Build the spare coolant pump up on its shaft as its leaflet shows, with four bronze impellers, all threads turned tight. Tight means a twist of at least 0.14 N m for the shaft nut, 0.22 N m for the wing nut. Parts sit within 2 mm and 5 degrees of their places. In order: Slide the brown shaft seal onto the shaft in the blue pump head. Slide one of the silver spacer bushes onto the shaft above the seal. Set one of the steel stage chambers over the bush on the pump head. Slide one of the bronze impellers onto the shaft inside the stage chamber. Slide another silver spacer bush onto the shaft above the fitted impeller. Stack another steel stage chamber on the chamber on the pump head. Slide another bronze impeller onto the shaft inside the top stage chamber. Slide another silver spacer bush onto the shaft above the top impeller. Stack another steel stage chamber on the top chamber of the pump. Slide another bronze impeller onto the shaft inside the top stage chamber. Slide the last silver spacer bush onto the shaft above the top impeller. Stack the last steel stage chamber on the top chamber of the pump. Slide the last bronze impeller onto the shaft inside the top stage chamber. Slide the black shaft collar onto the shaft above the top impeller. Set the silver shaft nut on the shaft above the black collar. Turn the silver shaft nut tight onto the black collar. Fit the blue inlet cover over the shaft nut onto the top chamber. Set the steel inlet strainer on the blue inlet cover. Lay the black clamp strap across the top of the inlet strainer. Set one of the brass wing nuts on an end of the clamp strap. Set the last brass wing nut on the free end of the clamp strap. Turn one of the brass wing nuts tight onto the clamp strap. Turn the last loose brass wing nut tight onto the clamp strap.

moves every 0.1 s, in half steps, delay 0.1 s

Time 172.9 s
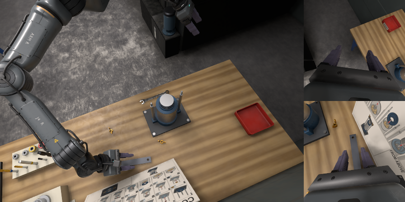C565 R465694263563577509514500401040e387598314 L548646411562577484475500403078e521558484

R511518501
R511522501e522494489
R509522495497502500500e533472483
R507524499e544464478
R505524506500500500500e547474481
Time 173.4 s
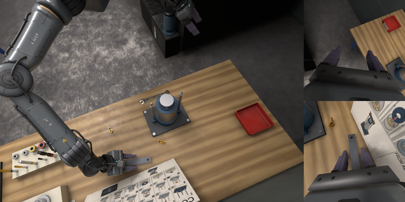C565 R468700263563577508514499401040e395594310 L548646411562577484475500403078e521558484

R504518505502500499500
R501510502
hold
hold
hold
R500500500500500500460
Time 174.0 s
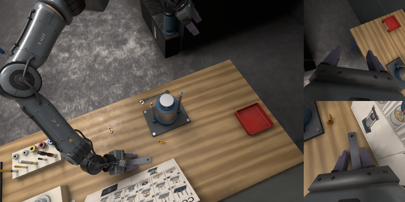C565 R468702263564577509514500401040e399593309 L548646411562577484475500403078e521558484

hold
hold
hold
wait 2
R500498500
R500488500
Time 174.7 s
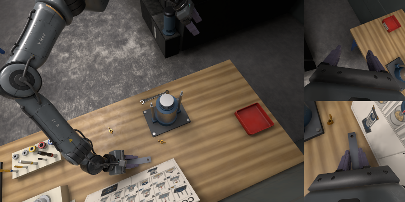C565 R468702263564577509514500401026e399593309 L548646411562577484475500403078e521558484

R503474500
R511454509500498500500
R520436520500496500500
R533424535500494500500
R544422549502492499500
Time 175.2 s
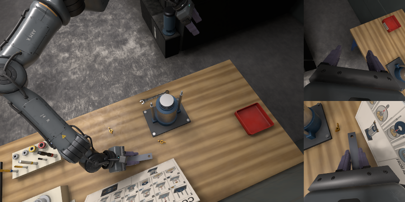C565 R471691267563577509515500401026e391590311 L548646411562577484475500403078e521558484

R550422555500492497500
R548424556500492500500
R548424556500492500500
R550424555502492499500
R550424555502492499500
